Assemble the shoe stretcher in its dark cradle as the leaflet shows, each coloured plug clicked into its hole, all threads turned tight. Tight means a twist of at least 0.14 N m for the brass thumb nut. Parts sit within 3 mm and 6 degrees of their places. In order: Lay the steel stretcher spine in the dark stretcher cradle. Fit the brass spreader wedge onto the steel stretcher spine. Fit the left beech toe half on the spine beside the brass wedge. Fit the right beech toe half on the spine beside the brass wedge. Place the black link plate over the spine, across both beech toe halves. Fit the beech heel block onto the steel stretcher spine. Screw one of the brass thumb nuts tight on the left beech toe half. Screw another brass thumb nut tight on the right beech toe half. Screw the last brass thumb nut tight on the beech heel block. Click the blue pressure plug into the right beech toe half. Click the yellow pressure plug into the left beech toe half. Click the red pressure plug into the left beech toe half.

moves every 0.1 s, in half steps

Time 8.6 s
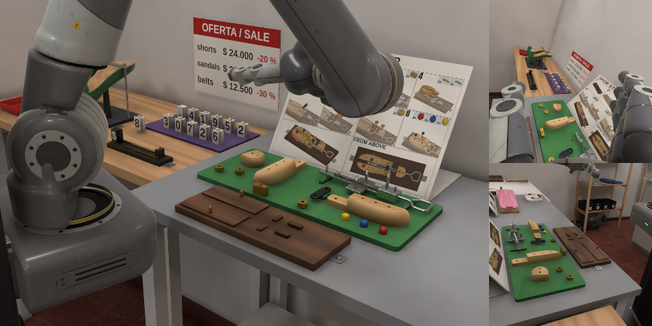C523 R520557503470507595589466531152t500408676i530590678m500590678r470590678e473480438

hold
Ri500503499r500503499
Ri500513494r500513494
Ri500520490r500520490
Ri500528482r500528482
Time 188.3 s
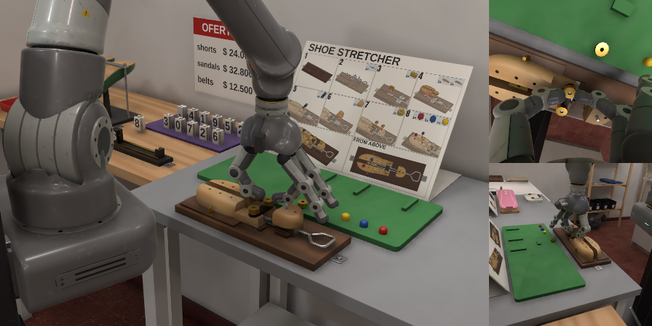C523 R514626498500600500592501460013t500480658i530616664m500516659r470614665e454483473

R500502500498466499500t500498500m500502500
R500502500500422500500t500497500m500503500r500503498
R501502498500402500500
R502500501500398500500
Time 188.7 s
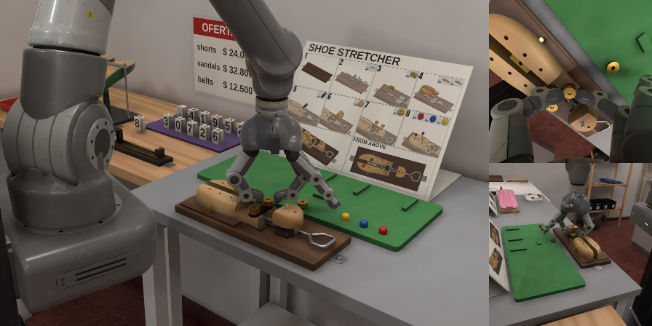C523 R514626499500600500599500517018t500478658i530617664m500519659r470618662e456483470

R499500502500396500500i500501499m500501500r500501500
R499500502500396500500i500504496m500501500r500503497
R500500500500398500500i500505496r500504496
R501500498500398500500i500505496
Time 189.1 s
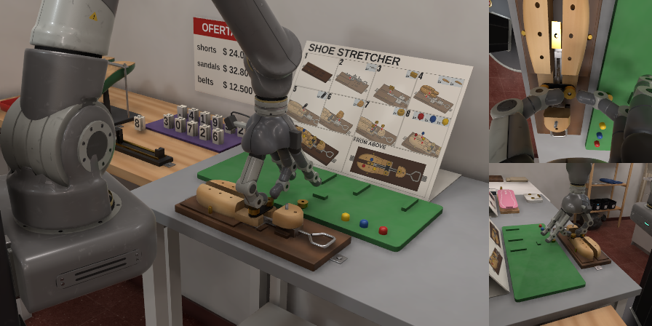C523 R514626499500600500557500582019t500477657i530617664m500520660r470618662e460482466

R500502500502396501500t500500501i500505496r500502498
R498502499502400501500i500505496r500502498
R498500499500434500500i500504496
R500498500500474500500
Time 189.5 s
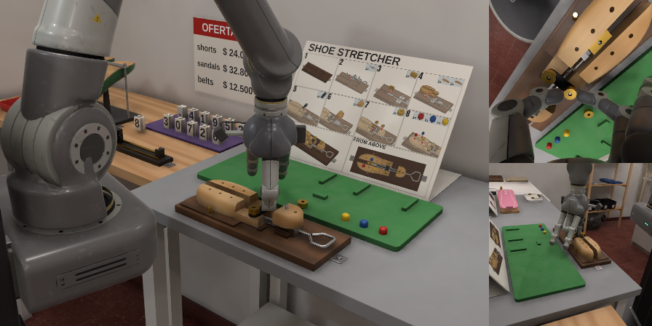C523 R514626499500600500500500600019t500477658i530621660m500520660r470616664e462481462

Ri500504496r500505496
Rt500503500i500504496m500498501r500509492
R500500500t500505500m500496501
Rt500505500
Rt500500499m500498500
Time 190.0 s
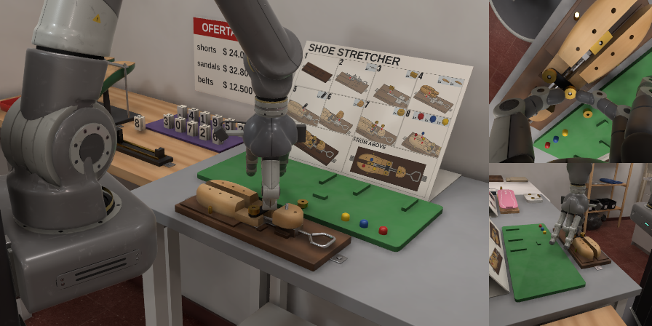C523 R514626499500600500500500600016t500479659i530620661m500518661r470620661e462481462

R499502502500502500500t500503498i500503497m500495497r500504497
R500502500500526500500i500502498r500502498
R500500500500556500500t500504498i500501499m500494497r500501499e491500515
R500500500500572500500m500495498r500499501
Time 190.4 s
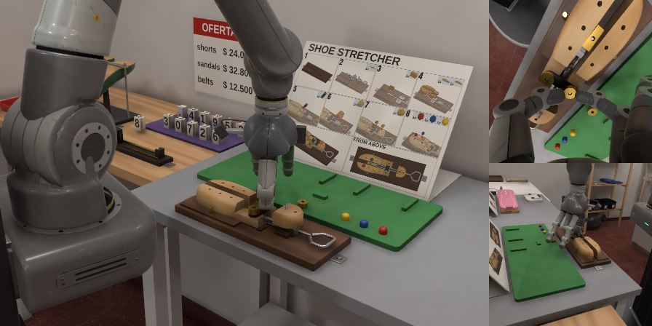C523 R514626499500600500520500598014t500480658i530618663m500517660r470622660e461481463

R500502500500576500500i500502498r500496503
R501502498500576500500t500504498i500502498m500495498
R501502498500574500500i500501499m500494498r500497502
R501502498498574499500t500505498r500496503
